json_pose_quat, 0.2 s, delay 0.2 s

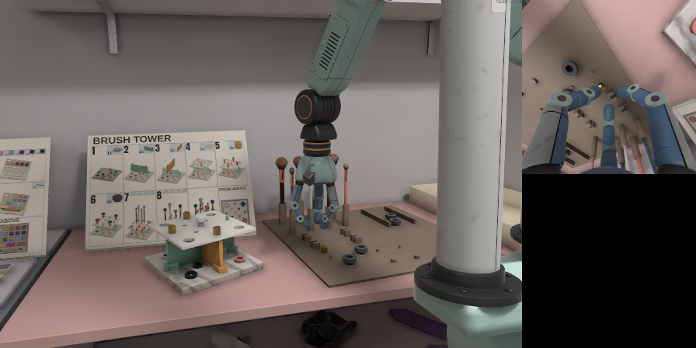R 438 172 87, -1 1 -100, 86 51 0, 28, tips 0 -22 147, 19 11 146, -19 11 147. Base. Camera -365 461 369, 96 -20 -20, -21 -98 -2
{"arm": {"position": [0.438, 0.172, 0.087], "rotation": [0.004, -0.494, -0.869, -0.001], "gripper": 0.028, "thumb": [0.000, -0.022, 0.147], "index": [0.019, 0.011, 0.146], "middle": [-0.019, 0.011, 0.147]}, "base": [0.000, 0.000, 0.000]}

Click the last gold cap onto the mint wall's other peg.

{"arm": {"position": [0.443, 0.147, 0.062], "rotation": [0.003, -0.521, -0.853, -0.001], "gripper": 0.027}}
